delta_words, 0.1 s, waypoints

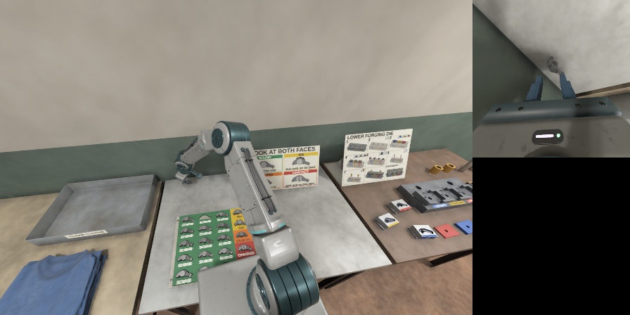R -290 732 616, -23 92 30, -40 19 -90, 34. Base. Camera 787, 0 68 73, 100 0 0

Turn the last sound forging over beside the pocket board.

R left 1 down 3 away 1 cw 1 B500500500
